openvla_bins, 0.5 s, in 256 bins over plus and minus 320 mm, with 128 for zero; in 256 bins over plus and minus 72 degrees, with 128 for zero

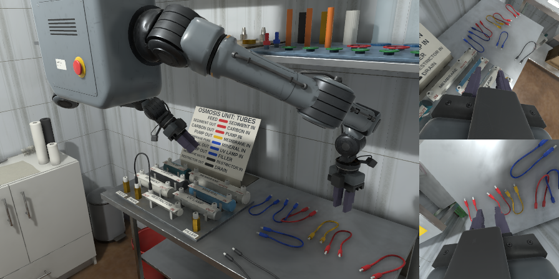R 413 204 1029, 3 93 35, -48 -30 82, 27. L -65 29 1290, 71 70 4, -28 34 -90, 36. Base. Camera 1615, -3 -94 -35

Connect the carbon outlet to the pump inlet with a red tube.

128 128 128 128 128 128 73 128 128 128 128 128 128 99 128 88 128
